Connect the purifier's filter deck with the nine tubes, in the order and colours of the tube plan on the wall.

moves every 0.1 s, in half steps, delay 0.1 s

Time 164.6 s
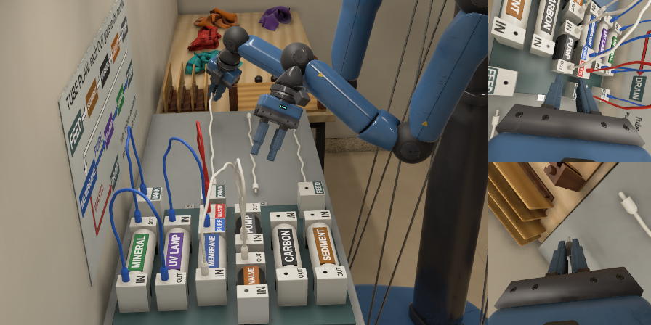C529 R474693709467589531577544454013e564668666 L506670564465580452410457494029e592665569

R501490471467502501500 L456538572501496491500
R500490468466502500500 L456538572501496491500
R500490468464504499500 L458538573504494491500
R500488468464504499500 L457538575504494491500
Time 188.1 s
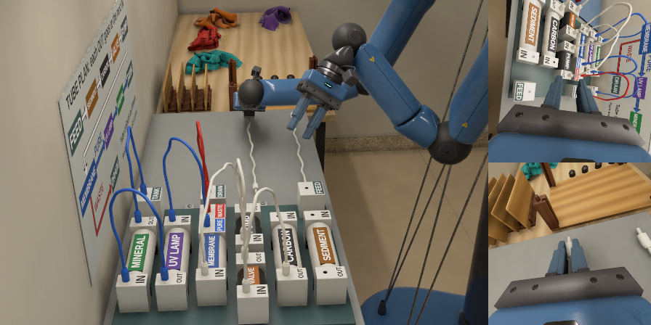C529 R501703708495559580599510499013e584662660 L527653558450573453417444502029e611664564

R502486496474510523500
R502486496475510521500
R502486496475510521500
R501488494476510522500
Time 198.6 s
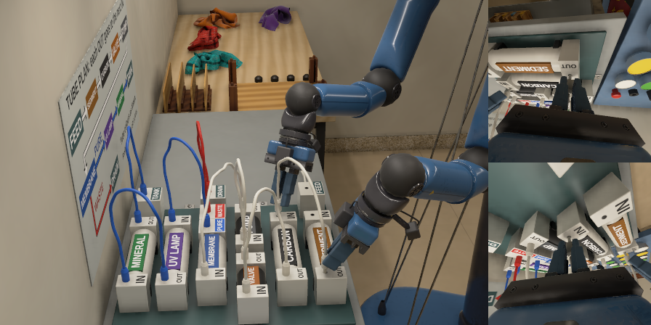C529 R516689542476587456588500452013e584654624 L537688491452587513476501403013e620664535

R502518501 L502518501
hold
R500514500 L500516500
hold
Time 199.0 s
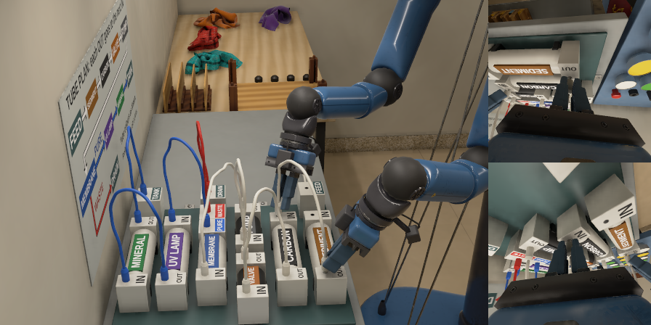C529 R516690542475586455588500452013e585654624 L537690491451586512476500403012e620665536

hold
R499516502504484497500 L500518500500484496500
R497524501506468496500 L500526500501470494500
R497528501506464496500 L500530500501464494500
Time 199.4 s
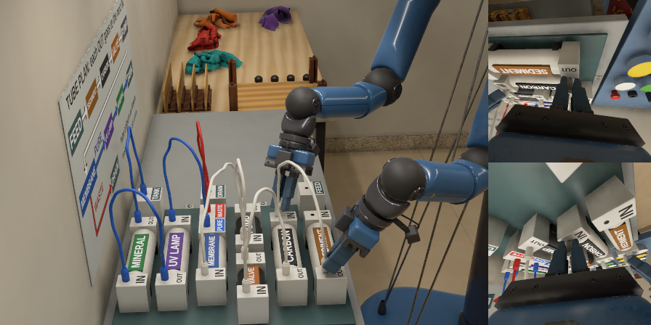C529 R516690542477586454590500456013e584654624 L537690491451586510481500402012e621665536

R496530500506464496500 L500532500502462492500
R496532500508464497500 L500534500503464493500
R496532500508468497500 L498534499504468491500
R497528501505494498500 L498534499502494490500
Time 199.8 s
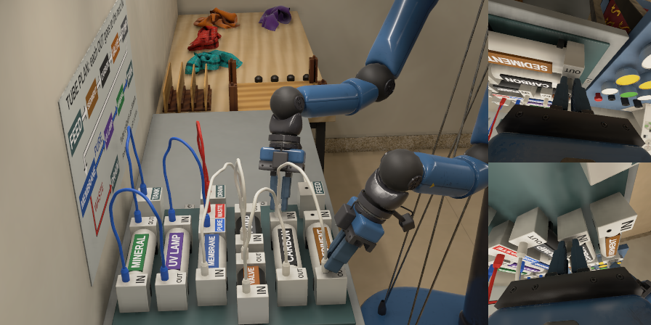C529 R515691542492586450599501486013e577650623 L537690491449586494511500401012e624666542

R500526500505522498500 L499534497502522490500
R500526500508534497500 L500534496503534493500
R501528498508538497500 L501534494502536492500
R501528498506538496500 L500534496501536489500
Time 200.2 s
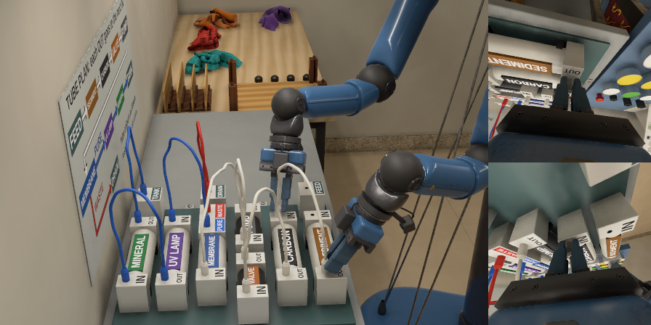C529 R516692542487586451597501474013e580652624 L537691491449586501499500400012e623666540

R500528500506532496500 L498534495501530489500
R498530499506506496500 L499534497502506492500
R497530501506478496500 L498534499502478492500
R497530501506466496500 L500534500500464491500
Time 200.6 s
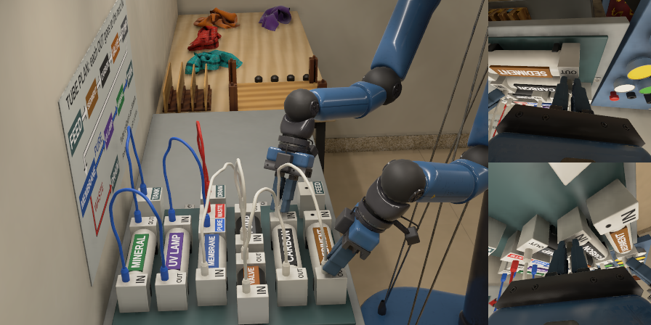C529 R516692542479586454591501460013e582653624 L537691491450586508484500401012e622665538

R495530502506464496500 L499532502502462492500
R495532502506462496500 L497532501504464491500
R496532500508468497500 L498532499504470491500
R497532501508494497500 L498532499504494491500
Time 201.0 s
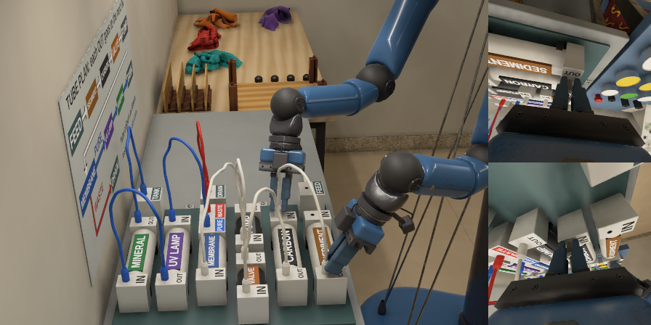C529 R515692542492586450599500486013e577650623 L537692491450586494511500401013e624667542

R500532500508522497500 L499532497504520491500
R500534500508534497500 L498534495502534492500
R500534500506536496500 L498534495502536492500
R500534500506538496500 L498534495500536491500
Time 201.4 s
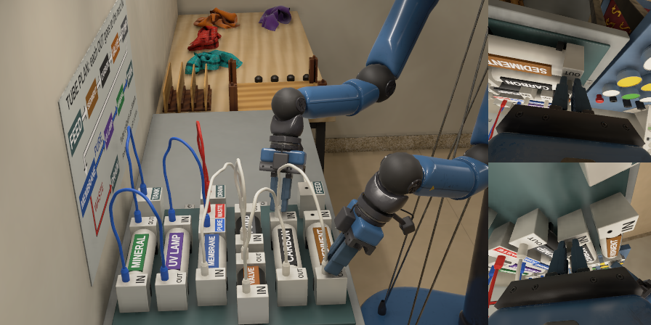C529 R516692542485586452596501471013e581653624 L537692491449586502496500400013e622666539

R500534500506536496500 L498530495500534491500
R500522500504522495500 L497520496501522494500
R500510500504508497500 L498508499502510496500
R500502500 L498500499
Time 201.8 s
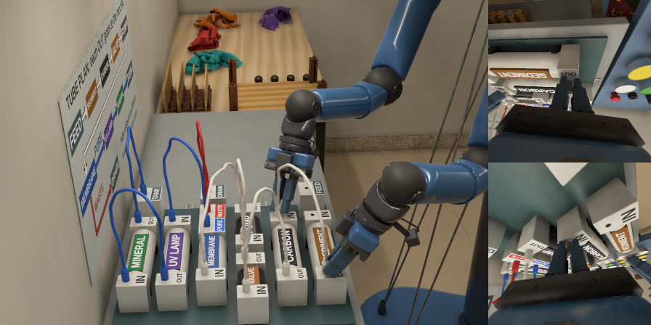C529 R516692542476586455588501453013e584654624 L537692491451586511477500403013e620665536

R500496500501502498500 L497494501501500498500
L497492501
hold
hold
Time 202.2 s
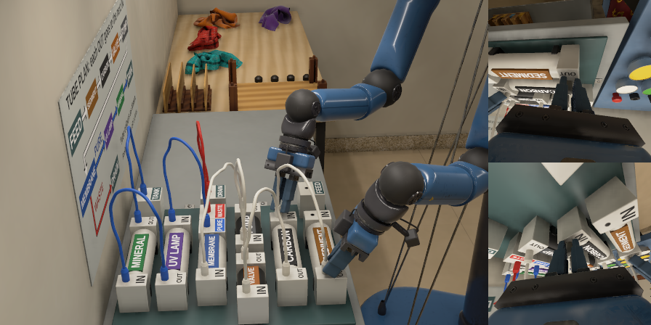C529 R516692542476587456588500452013e585654624 L537692491453587512476501403013e620665536

R502496501500500500516 L499492502501500503516
hold
hold
hold
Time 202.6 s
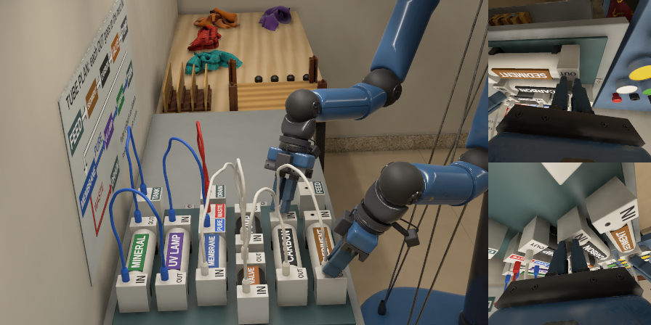C529 R516692542476587457588500452013e585654624 L536691491452587512476501403023e620665536

L502500501500500500500
hold
R502500505 L504500497
R507494514 L511494496
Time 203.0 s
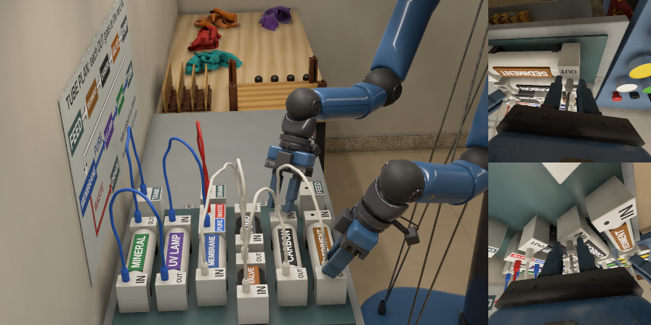C529 R516691542476587456588500452029e585654624 L537691491452587512476501403029e620665536

R513486528502500501500 L522488495
R521476545505500503500 L536482495498502499500
R523472564513500506500 L545480499495506497500
R518470579522498510500 L545480508492512494500
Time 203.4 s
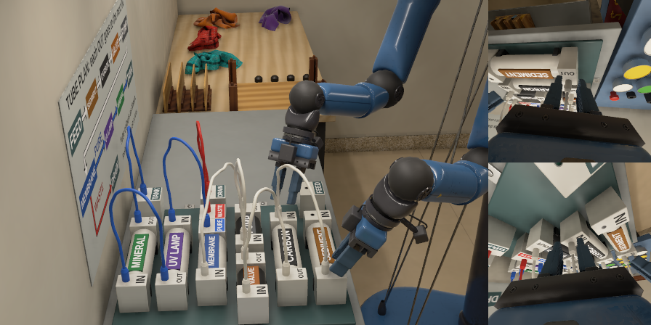C529 R519687550474588459588503452029e589658629 L543688490453587512475500403029e623665537

R511476589527498513500 L539486521489516490500
R503484597532498513500 L532492535487518490500
R499492601532498511500 L524496547485520489500
R495498604533498509500 L518498555484522488500
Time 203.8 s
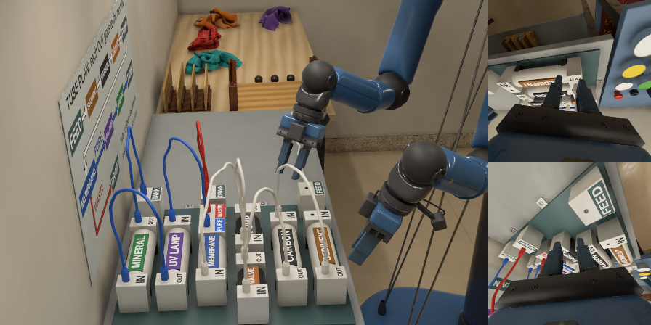C529 R521682567467591475587519455029e592661634 L550685494459590510465494407029e625666540

R493504605534498507500 L514500560483522490500
R488508605535498505500 L510500562482522491500
R486510604536498504500 L507500561484522492500
R489512603538498500500 L502502561484522492500
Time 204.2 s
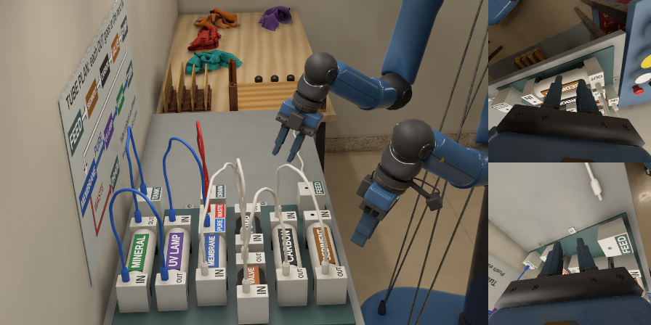C529 R520682590462592497587534463029e596663639 L554685507467594503449485415029e629668547

R487514602536498499500 L500502560481522493500
R487514602535498497500 L500500562481520493500
R487514602536498495500 L498498561483520494500
R487516602536498495500 L496498560482522496500
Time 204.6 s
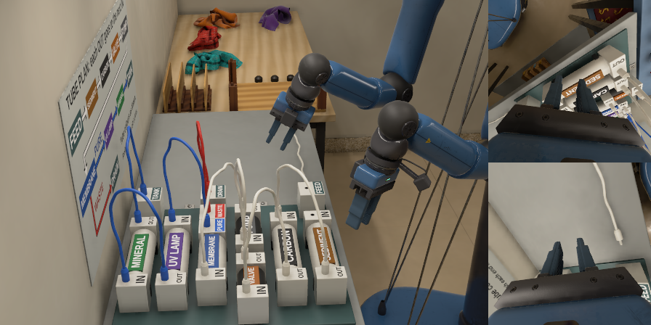C529 R517686616463590523588542477029e598665645 L554685522473596493433476429029e635668552

R487516602535498492500 L493496561482522496500
R488514600534500489500 L493494561481520498500
R488514600535500488500 L491494562481520498500
R488516600533500487500 L491494562483522499500
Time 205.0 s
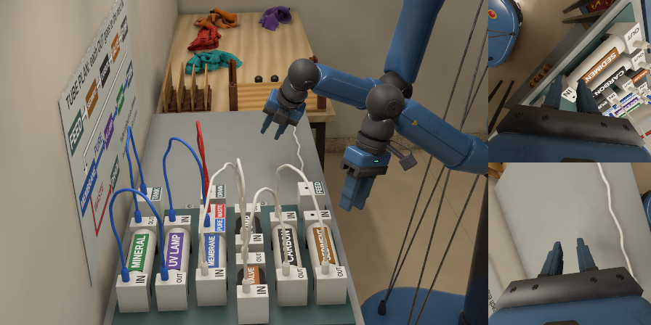C529 R514689638469583546591540488029e598666649 L553684536474595483422469445029e637669554

R488516600532500484500 L488492563482522500500
R490516601533500482500 L486492567481520502500
R490514601531500481500 L485490570481520502500
R490514601529500481500 L485488570481522502500
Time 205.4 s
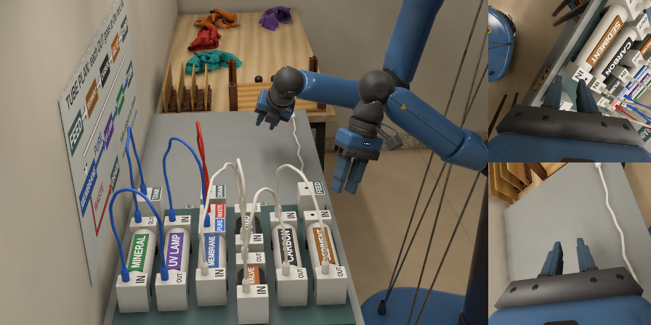C529 R511693661479573565596529497029e596665651 L550682551470592474415462464029e635668555

R490514601527502480500 L482486571481522502500
R490514601528502478500 L481484573480520504500
R490512597526502477500 L481484573482520505500
R490512591524504478500 L480486570485518504500
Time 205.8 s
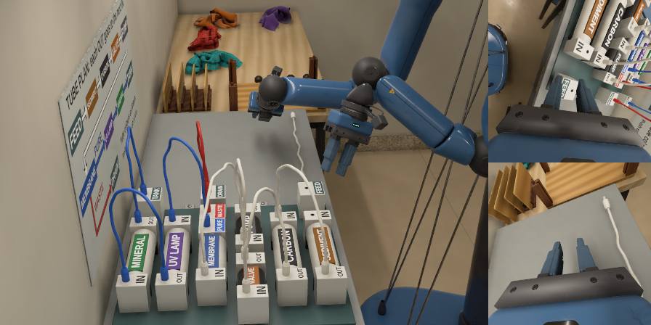C529 R509696681490562578599515500029e593665654 L546679565464587466412456482029e631668557

R492508574519504483500 L484488557488514506500
R494506550513502486500 L488492539491510505500
R498502528508500493500 L494496522495506502500
R500500509 L498498508
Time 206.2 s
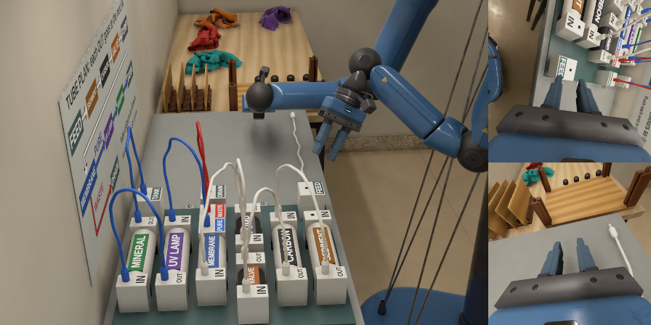C529 R508698698501550586600500499029e587663656 L542677578456582462412452497029e627667562

hold
R500498500500500500500
R500500500
B495501500
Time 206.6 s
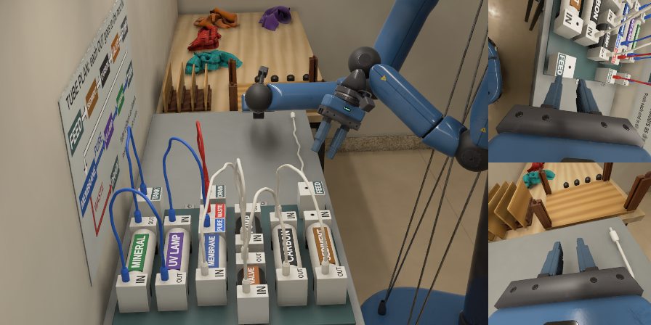C529 R508698699501550587600500499029e587663656 L542677578456581462412452497029e627667562

B483503500
B468505500
B456507501
B451508501
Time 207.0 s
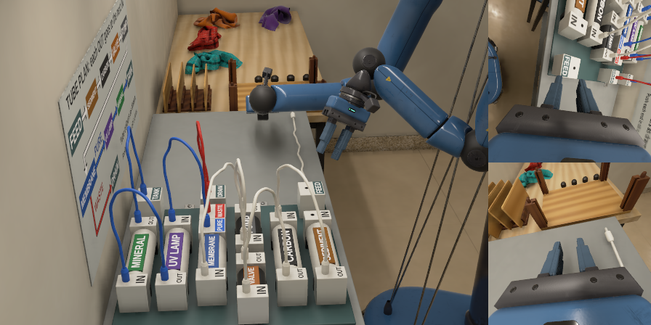C529 R513699699501550587600499499029e594663656 L548678579457582462412453497029e634667562

B455508500
B467506500
R489506499 B484503500
hold
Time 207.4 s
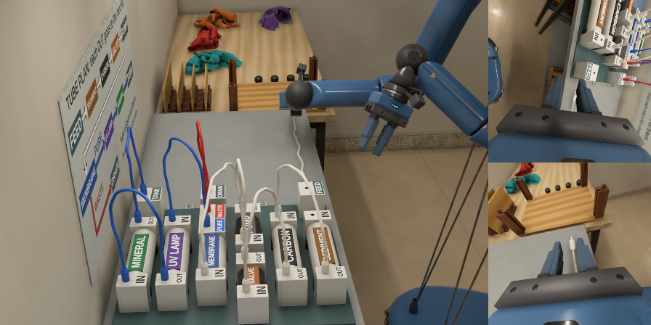C529 R538697699500550587600501500029e615663657 L573676579455581462413451497029e655667563

hold
hold
hold
hold
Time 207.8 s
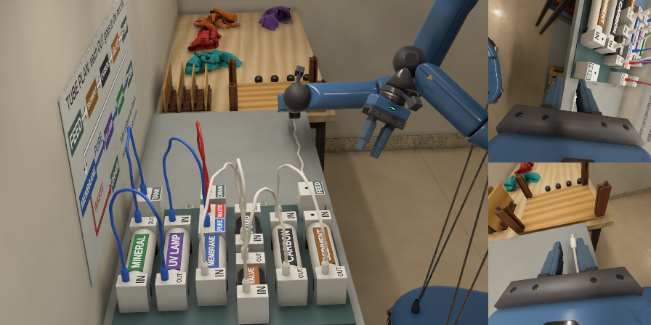C529 R533699699501550587600499499029e613663657 L568677579457582462412452497029e654667563

hold
hold
hold
hold
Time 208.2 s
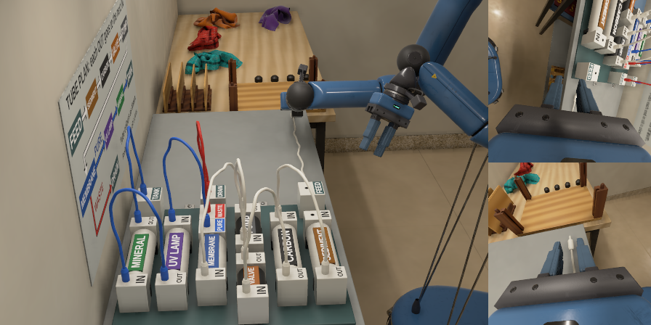C529 R536697699501550587600500499029e614663657 L571676579456581462413451497029e654667563

R499502502
R503508508
R503516517
R501528527
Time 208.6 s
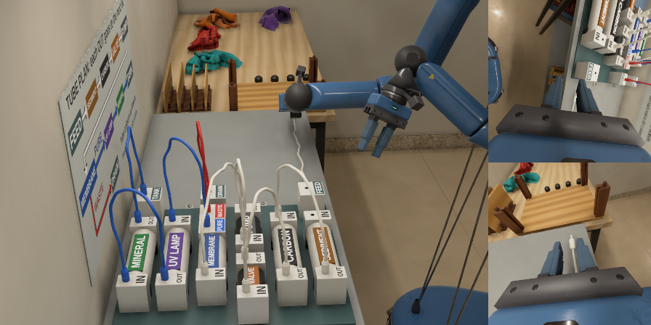C529 R535699700501550587600500499029e614663657 L570677579456581462412452497029e654667563

R498538532
R499536530
R499528521
R501518516
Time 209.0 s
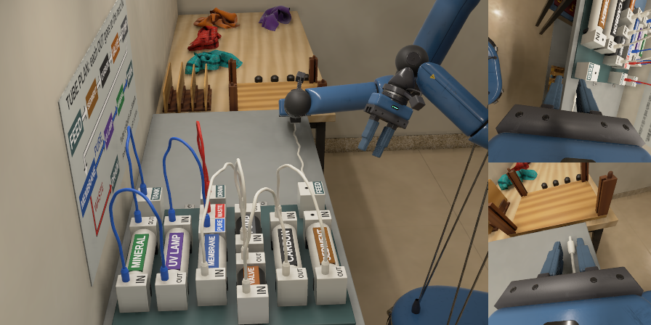C529 R535706706501550587600500499029e613662659 L570677579456581462412452497029e654667563

R502510510
hold
hold
R498500499500500500471
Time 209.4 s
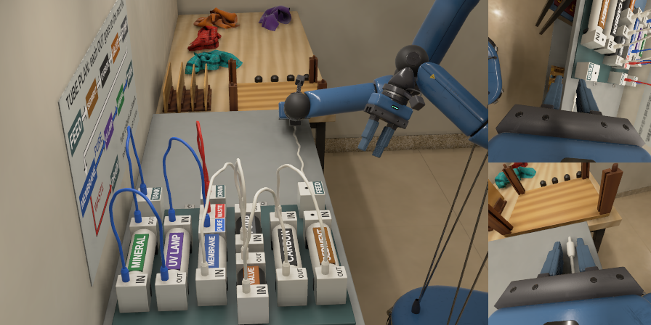C529 R535709709501550587600500499029e613662659 L570677579456581462412452497029e654667563

hold
hold
hold
hold
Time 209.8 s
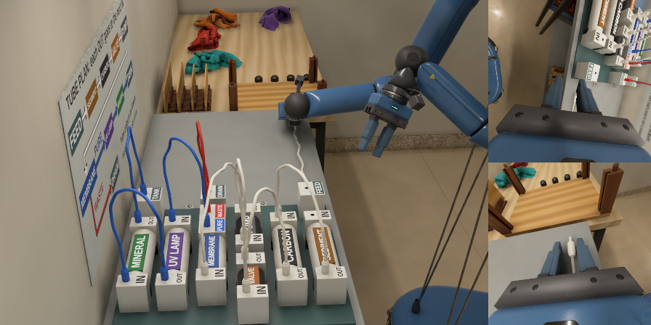C529 R535709709501550587600500499023e612662659 L570677579456581462412452497029e654667563

hold
R502498501
R502492501
R500486500497500501500
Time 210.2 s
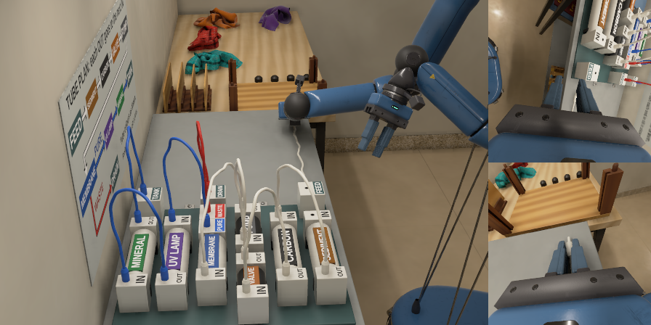C529 R535709709501550587600500499013e613662659 L570677579456581462412452497029e654667563

R501478498496502505500
R501472498491504509500
R502476496484506515500
R502480496480508519500
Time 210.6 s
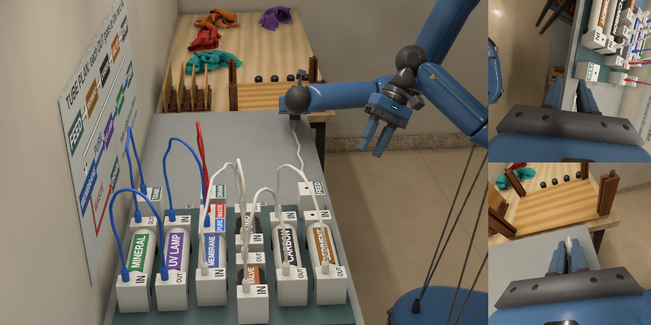C529 R535704708500555584600505497013e615663660 L570677579456581462412452497029e654667563

R502484496477508520500
R501486494476508522500
R503488495475510524500
R502488496474510523500
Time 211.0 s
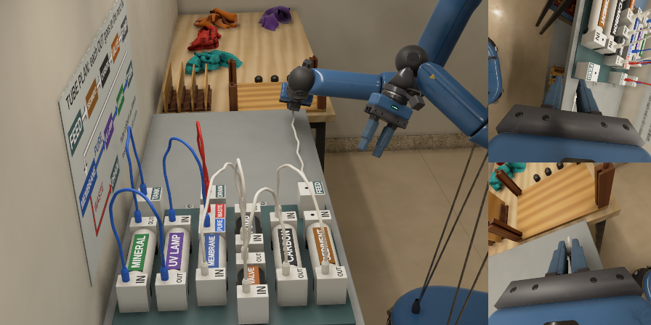C529 R535701707495566575598518490013e618664661 L570677579456581462412452497029e654667563

R502486496476508522500
R501486494476508522500
R503486495475510524500
R502486496474510523500
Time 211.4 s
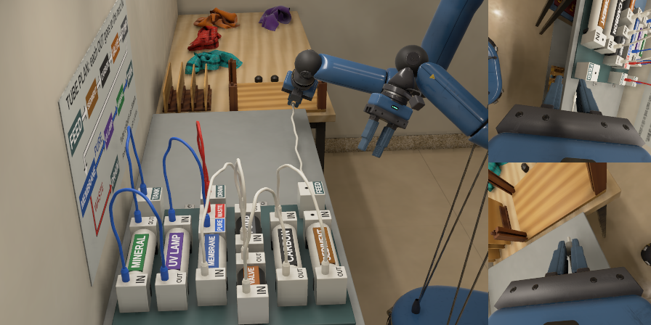C529 R536698706487578561592532479013e622665663 L570677579456581462412452497029e654667563

R502488496474508523500
R500488496476508522500
R501486494476510522500
R502486492475510521500 L499500502
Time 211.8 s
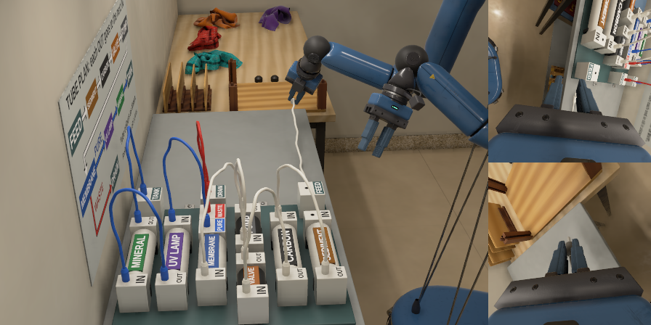C529 R536695705475586545582543463013e627666664 L570677579456581462412452497029e654667563

R502488487472508518500 L493504506499498497500
R501488483470506512500 L485508513500498496500
R502490477469504505500 L471516524499496493500
R500490471466502502500 L459522531498494490500
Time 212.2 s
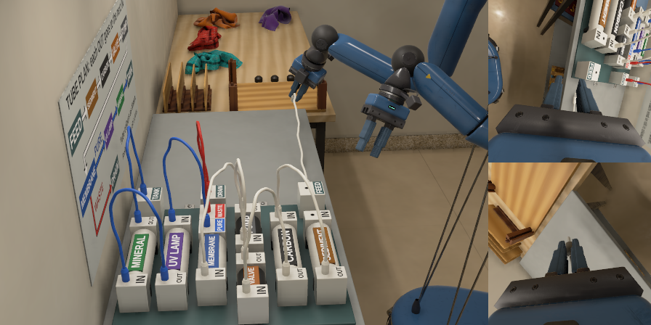C529 R536692702467590527574543449013e628667666 L568678581459582461411454496029e650666566

R498490468464500501500 L452526537497494488500
R499490469464502501500 L450528540497492488500
R501490470464502501500 L449528542497492488500
R500488467464502501500 L452528541497494488500
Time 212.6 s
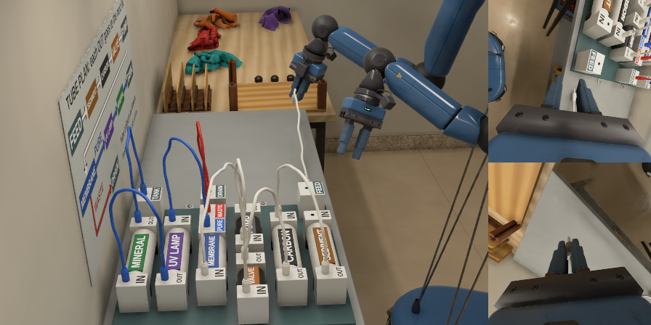C529 R536690696466594505574530439013e626666668 L558684588468584457408461493029e639662572

R500488467465500499500 L452528541499494488500
R502490468465500499500 L450528540499492488500
R501490470467502500500 L451526539497492488500
R499490473471502502500 L457524535499494488500
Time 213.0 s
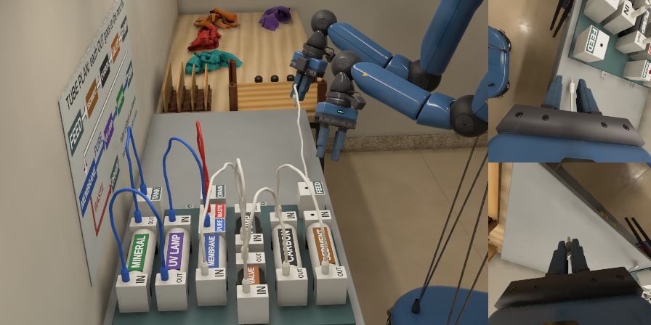C529 R536688688466592480573512433013e623665670 L547690597479586454405470488029e625654582

R500494480478500500500 L467518527499496493500
R502496486485500499500 L482512516500498496500
L492506507
R501498498497500501500
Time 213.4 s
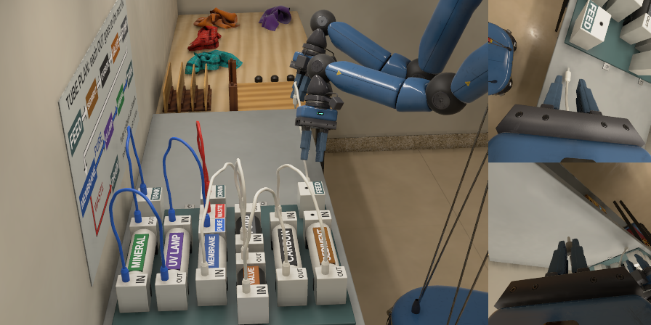C529 R536686684466587464572500431013e623665672 L539695604487586452404477485029e614643589

hold
hold
hold
hold
hold
